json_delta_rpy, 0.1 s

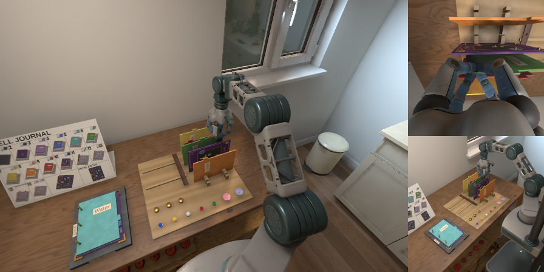R 618 -149 179, -5 6 -100, 67 75 1, 5, tips 0 -12 155, 12 0 156, 0 12 156, -12 0 156. Base. Camera 18 136 796, 69 -24 -69, -33 -94 0

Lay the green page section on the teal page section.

{"arm": {"position": {"x": -1.3, "y": 23.4, "z": 2.4}, "grip": 0.00}}
